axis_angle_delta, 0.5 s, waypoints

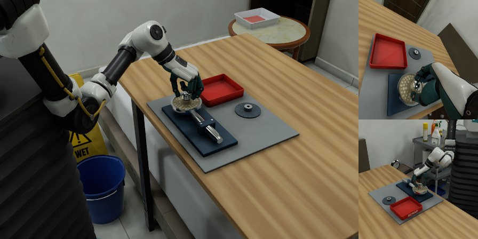R 457 -316 92, 0 2 -100, 33 -94 -2, 33, tips 15 23 124, 24 71 125, 6 71 125, -10 40 66, -21 40 59. Base. Camera -399 -722 696, 72 36 -60, 44 -90 -2

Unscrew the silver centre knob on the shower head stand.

position: 0.1 0.0 0.1; rotation: -0.02 0.02 -1.00 38.1; gripper: 1.0; thumb: 0.1 0.3 0.0; index: 0.0 -0.7 0.1; middle: 0.0 -0.5 0.0; ring: 0.0 0.0 0.0; little: 0.0 -0.1 0.1
base: 0.0 0.0 0.0
